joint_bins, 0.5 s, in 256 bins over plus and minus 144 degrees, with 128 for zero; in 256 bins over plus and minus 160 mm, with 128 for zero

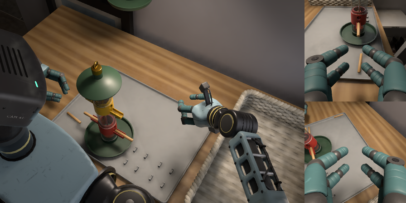R joints 83 82 -87 124 114 -40 56, 462 -168 218, 36 70 -61, 89 -46 -1, 23, tips 18 -20 131, 19 20 131, -19 19 131, -19 -20 131. L joints -23 48 19 110 114 -87 5, 341 256 106, 4 -89 -44, -100 -4 -1, 23, tips 19 20 131, 19 -20 131, -19 -19 131, -19 20 131. Torso joints 688. Base. Camera -49 -355 970, 50 31 -81, 54 -84 1

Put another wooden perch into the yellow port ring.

128 128 128 128 128 128 128 53 128 128 128 128 128 128 128 128 128 128 128 128 130 128 125 127 127 127 126 53 128 128 128 128 128 128 128 128 128 128 128 128 128 128 128 128
